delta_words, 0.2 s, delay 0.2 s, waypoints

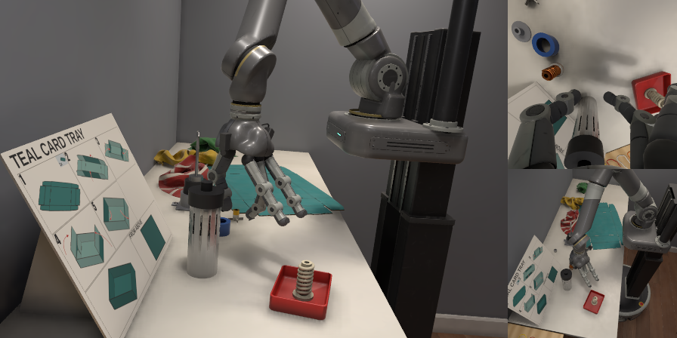R -7 289 863, 0 100 0, 80 -1 -59, 40, tips 0 -33 176, 30 125 157, 0 31 178, -30 123 158. Camera 405, 2 24 97, 100 -8 0

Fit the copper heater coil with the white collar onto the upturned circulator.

R left 58 down 7 away 65 cw 4 open 1t500500500i500500500m500500500r500502499
